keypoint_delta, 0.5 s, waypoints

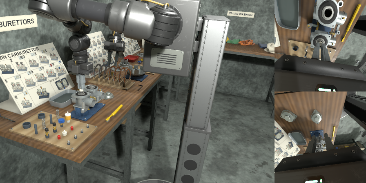R -119 378 1251, -8 94 -33, 97 0 -23, 28. L -242 424 1004, 0 100 0, 93 0 -36, 7. Base. Camera 1428, 3 40 92, 100 -6 0

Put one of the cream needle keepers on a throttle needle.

R500500500 L500516499494500503507500498 B500500500
